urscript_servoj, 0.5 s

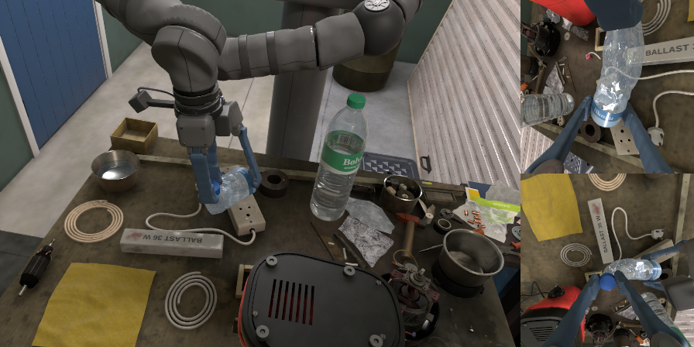R joints 83 31 -94 82 117 -91 164, 595 -142 174, -1 11 -99, -100 -5 0, 29. L joints 70 -17 -103 64 103 -126 124, 473 -105 84, 24 43 -87, -6 -89 -46, 56. Camera 1093 -38 648, -76 -3 -65, -12 99 9
servoj([1.4523, 0.5478, -1.6486, 1.4293, 2.0409, -1.5961, 2.8691]) # right
rq_move(195) # right
servoj([1.2150, -0.3001, -1.7996, 1.1191, 1.7964, -2.1925, 2.1568]) # left
rq_move(140) # left

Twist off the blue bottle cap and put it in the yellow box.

servoj([1.4243, 0.5493, -1.6039, 1.4280, 2.0294, -1.6293, 2.5760]) # right
rq_move(216) # right
rq_move(156) # left
